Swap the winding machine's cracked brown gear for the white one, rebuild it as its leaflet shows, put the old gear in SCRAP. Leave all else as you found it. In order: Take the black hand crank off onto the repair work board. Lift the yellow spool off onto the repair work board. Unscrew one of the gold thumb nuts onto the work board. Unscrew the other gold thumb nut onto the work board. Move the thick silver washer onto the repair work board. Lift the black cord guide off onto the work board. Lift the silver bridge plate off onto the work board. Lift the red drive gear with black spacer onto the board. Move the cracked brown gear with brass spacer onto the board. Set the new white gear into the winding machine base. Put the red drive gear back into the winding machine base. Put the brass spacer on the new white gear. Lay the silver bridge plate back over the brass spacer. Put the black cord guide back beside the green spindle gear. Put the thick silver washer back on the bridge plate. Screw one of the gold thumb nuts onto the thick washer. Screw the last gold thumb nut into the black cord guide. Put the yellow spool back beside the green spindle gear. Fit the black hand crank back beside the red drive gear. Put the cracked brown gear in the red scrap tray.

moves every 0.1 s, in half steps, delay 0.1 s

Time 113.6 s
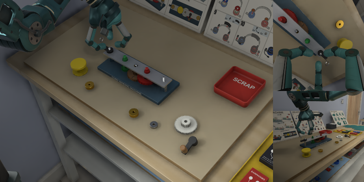C547 R463702487501600500411501545033t500475637i521512637m478512636e423643432

R494496513
R499498504
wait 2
R500500500
hold
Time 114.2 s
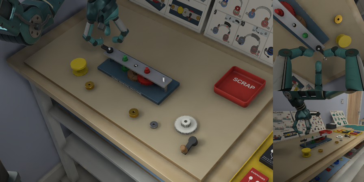C547 R462702489501600500410501544033t500475637i521512637m478512636e422641435

hold
R500516500
R500532500500502500500
R500542500
R502544501
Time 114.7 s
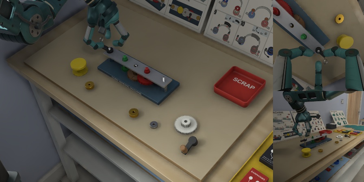C547 R462706489501600500411501545033t500475637i521512637m478512636e423640436

R502538501500502500500
R500526500
R498514499
hold
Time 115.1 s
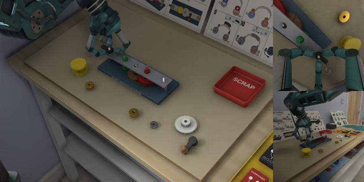C547 R462713489500600500411501546033t500475637i521512637m478512636e423639438

hold
Rt500502500i498499500m502499500
Rt500504500i496497500m504498500
Rt500504500m504498500
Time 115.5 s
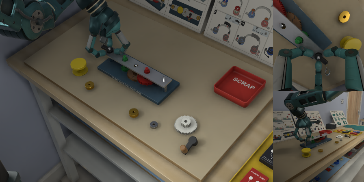C547 R462713489501600500411501546031t500476637i520512637m479512636e423639438

Rt500504500i496497500m504498500
Rt500504500i496497500m504498500
Rt500504500i496497500m504498500
Rt500504500i496497500m504498500
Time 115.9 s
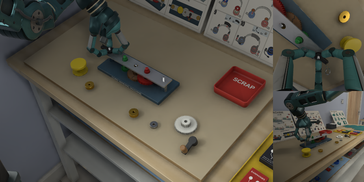C547 R462713489501600500411501546020t500482637i515509637m484509637e423639438

Rt500500499i498499499m502499499
Rt500502497i496498496m504498496
Ri495497496
Ri496498497m504498497
